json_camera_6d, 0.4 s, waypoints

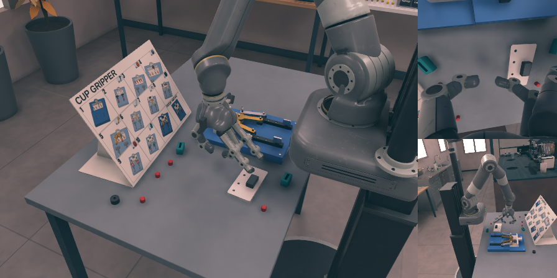R 27 43 1058, 8 82 57, 83 26 -50, 30, tips 0 -28 158, 30 125 157, 0 25 161, -30 123 159. Base. Camera 750, 0 -79 -61
{"arm": {"position": [0.027, 0.043, 1.058], "rotation": [0.559, -0.506, 0.657, 0.826, 0.264, -0.499], "gripper": 0.030, "thumb": [0.000, -0.028, 0.158], "index": [0.030, 0.125, 0.157], "middle": [0.000, 0.025, 0.161], "ring": [-0.030, 0.123, 0.159]}, "base": [0.000, 0.000, 0.000]}

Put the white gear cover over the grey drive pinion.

{"arm": {"position": [0.020, 0.061, 1.052], "rotation": [0.488, -0.536, 0.689, 0.869, 0.219, -0.445], "gripper": 0.030, "thumb": [0.000, -0.028, 0.158], "index": [0.030, 0.125, 0.157], "middle": [0.000, 0.025, 0.161], "ring": [-0.030, 0.126, 0.156]}, "base": [0.000, 0.000, 0.000]}
